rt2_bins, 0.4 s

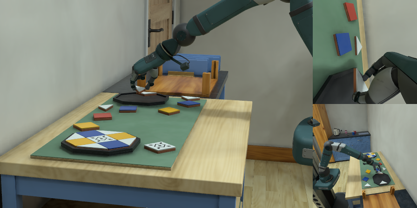R 678 50 71, 34 -40 -85, 76 65 0, 17, tips 15 24 124, 15 70 125, 7 44 66. Camera -49 1632 408, 38 -90 -22, -92 -39 2

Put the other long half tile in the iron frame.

0 144 97 118 128 129 116 248 128 128 128 128 128 128 128 128 128
